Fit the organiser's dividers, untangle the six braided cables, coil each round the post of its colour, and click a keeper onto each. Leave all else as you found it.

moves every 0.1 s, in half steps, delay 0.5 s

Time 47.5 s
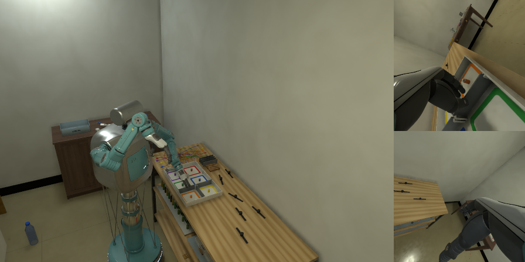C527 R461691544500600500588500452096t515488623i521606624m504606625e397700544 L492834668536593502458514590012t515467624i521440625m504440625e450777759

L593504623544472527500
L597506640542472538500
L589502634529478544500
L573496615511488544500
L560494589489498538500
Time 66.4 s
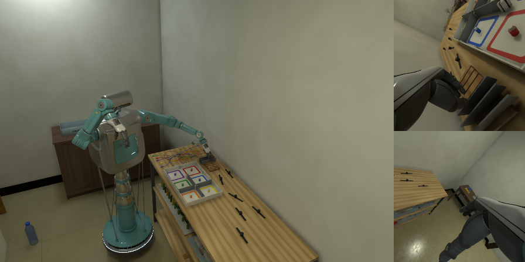C527 R402691582500600500573500432096t515488623i521606624m504606625e340700600 L540832765531594515456500590012t515467625i521440625m504440625e453761799

L500510500
hold
L500500500
Lt500496500i500501501m500502501
Lt500494500i500503501m500504501
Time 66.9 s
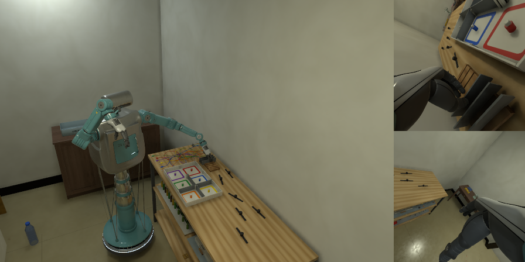C527 R402691582500600500573500432096t515488623i521606624m504606625e340700600 L540838765531594515456500590012t515467625i521440625m504440625e453766796

Lt500494500i500505500m500505500
Lt500494500i500507500m500506500
Lt500495500i500506500m500506500
Lt501490497i499506498m500503498
Lt503472486i498516491m500508494
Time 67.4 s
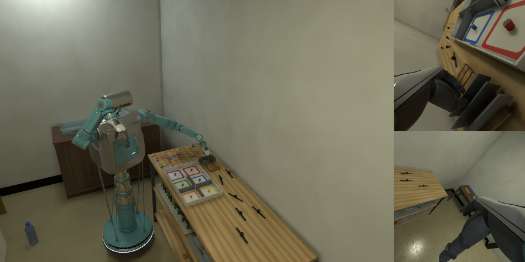C527 R402691582500600500573500432096t515488623i521606624m504606625e340700600 L540838765531594515456500590011t515466625i521440625m504440625e453766795

Lt506458473i498525484m501513491
Lt507456470i498529482m501516491
hold
Lt507458472m499517490
hold
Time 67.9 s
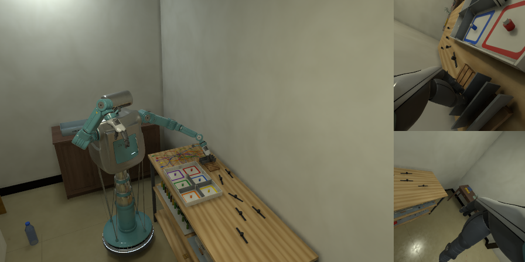C527 R402691582500600500573500432096t515488623i521606624m504606625e340700600 L540838765531594515456500590000t515461625i521447626m504446626e453766796

L500492500
L500476500
L500454500
L500436500
L493430489501500498500
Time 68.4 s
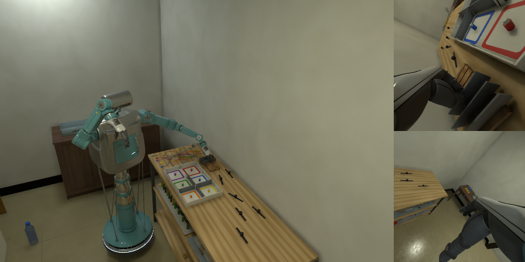C527 R402691582500600500573500432096t515488623i521606624m504606625e340700600 L540838765531594515456500590000t515457623i521447625m504445625e453766795

L482440472499500497500e502432534
L465458450498500496500
L449476426498500496500
L434492408496500495500
L428500399494500494500e485528505
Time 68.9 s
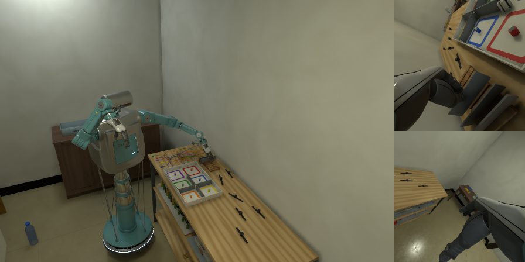C527 R402691582500600500573500432096t515488623i521606624m504606625e340700600 L540828765531594515456500590000t515457624i521447625m504445625e453757802

L427504397495498492500e471578498
L429504398495498492500e467598485
L434504401495498492500
L442512415497500493500
L455518435497500493500
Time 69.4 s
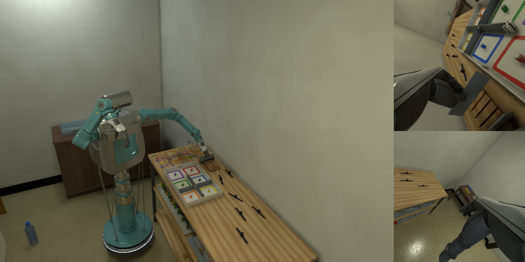C527 R402691582500600500573500432096t515488623i521606624m504606625e340700599 L530820750535593514456502590000t515457624i521447625m504445625e454745806

L472520457
L484518476
L494514491
L498510499
hold
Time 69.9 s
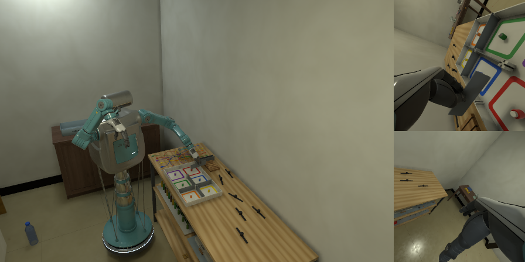C527 R402691582500600500573500432096t515488623i521606624m504606625e340700600 L513822724540591512456508589000t515457624i521447625m504445625e447767801

hold
hold
L499502502498500499500
L499506506495502497500
L498508508491504495500
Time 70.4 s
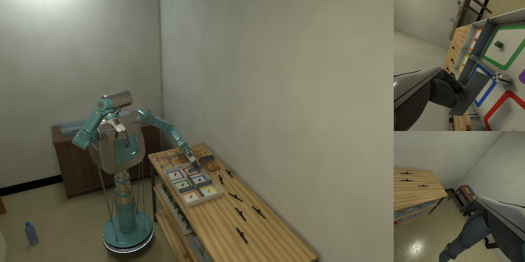C527 R402691582500600500573500432096t515488623i521606624m504606625e340700600 L509826718542590511456510589000t515457624i521447625m504445625e444775797

L498510508491506495500
L498512503495504497500
L499512502
L498508503
L495506504
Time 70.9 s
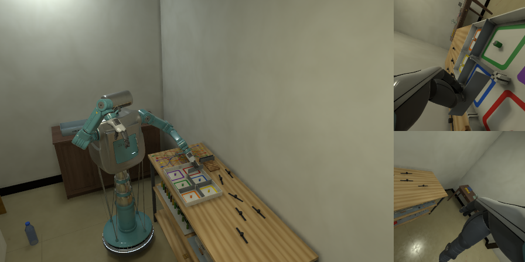C527 R402691582500600500573500432096t515488623i521606624m504606625e340700599 L509827719544590507457514589000t515457624i521447625m504445625e442775799

L496506502
L497510501499500502500
L500510500497500505500
L500508500497500505500
L501506498497500505500
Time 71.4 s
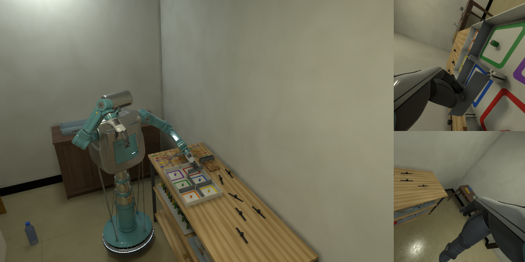C527 R402691582500600500573500432096t515488623i521606624m504606625e340700599 L509829720545589504459516590000t515457624i521446625m504445625e441775800

L503506495
L505506496500500504500
L504508500
L505508503497500505500
L502506504497500505500
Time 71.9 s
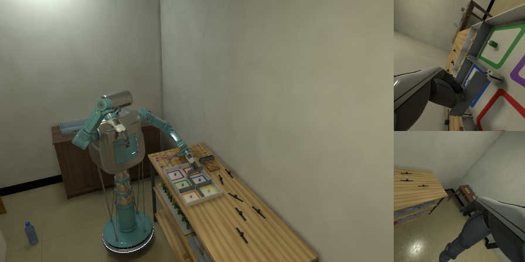C527 R402691582500600500573500432096t515488623i521606624m504606625e340700599 L508831720543590503459517589000t515457624i521446625m504446625e440775800

L502504504498500503500
L501502503
hold
hold
L500510500
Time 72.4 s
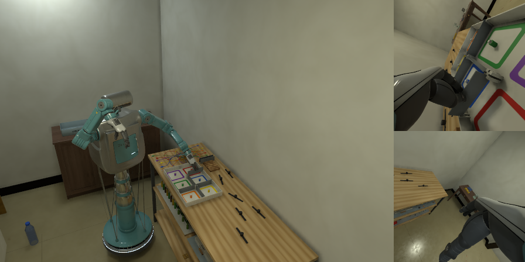C527 R402691582500600500573500432096t515488623i521606624m504606625e340700599 L509833720539592501458517589000t515457624i521447625m504445625e442775799

L500522500
L500526500
L500524500
L500518500
L500512500
hold
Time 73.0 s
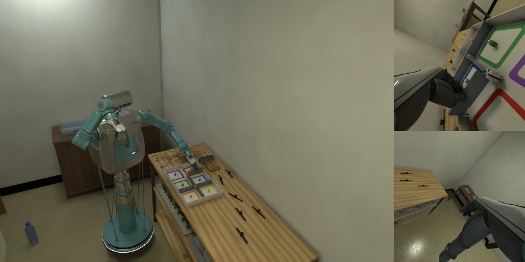C527 R402691582500600500573500432096t515488623i521606624m504606625e340700599 L509835720538592501458517589000t515457624i521446625m504445625e442775798

hold
hold
Lt503477490i499516493m500509496
Lt501500500i500501500m500501500
Lt500501500i499499500m500499500
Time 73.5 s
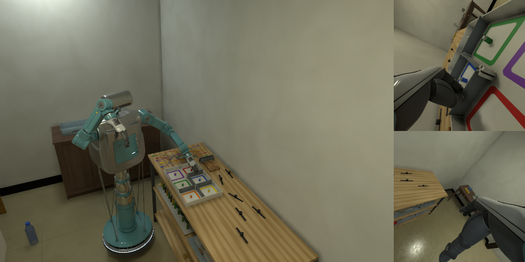C527 R402691582500600500573500432096t515488623i521606624m504606625e340700599 L509839720539592501458517589000t515457624i521447625m504445625e442777797

Lt500501500i499498500m500498500
L499504502t500501499i499498499m500498499
Lt500502499i499498499m500498499
Lt500507500i499494500m500494500
hold
Li500497501m500498501
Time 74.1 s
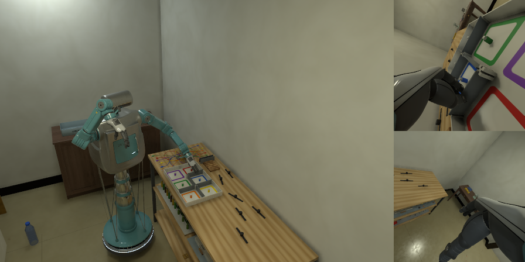C527 R402691582500600500573500432096t515488623i521606624m504606625e340700599 L509839720539592501458517589000t515460624i521445626m504444625e441777797

Li500501500m500501500
L500496500m500502500
L500492500
L500480500
L500466500
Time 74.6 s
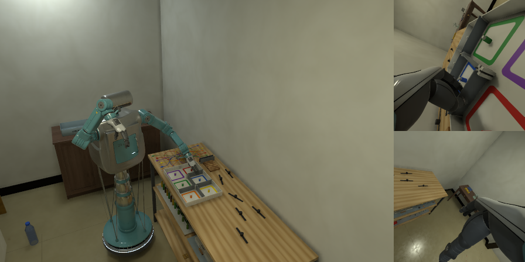C527 R402691582500600500573500432096t515488623i521606624m504606625e340700599 L509840720538592501458517589012t515465624i521439625m504438625e441777797

L500456500
L500452500
L505460508502498504500
L511476521505492510500
L525492543510486518500
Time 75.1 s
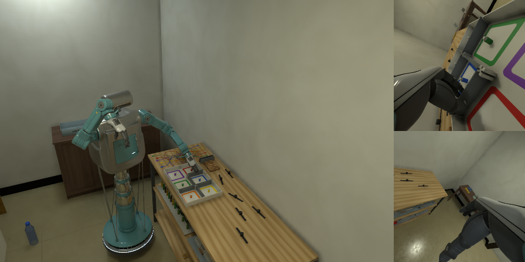C527 R402691582500600500573500432096t515488623i521606624m504606625e340700599 L509838720538592501458517589012t515467624i521440625m504440625e442776798

L540500572514478530500
L550502590514474534500
L556500596508476533500
L553500586498482527500
L548500572490490517500e505484503
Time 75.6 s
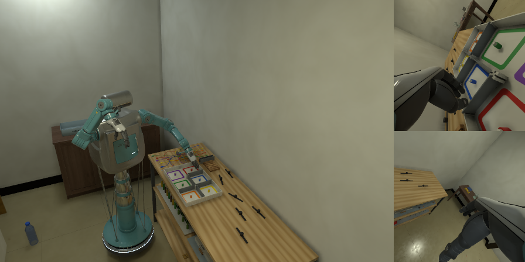C527 R402691582500600500573500432096t515488623i521606624m504606625e340700599 L510828723534594504454512588012t515467624i521440625m504440625e446767802

L543500564489498507500e498496503
L542498568494510494500e494502506
L546490578504520482500
L547486583513526471500
L542484573514526469500
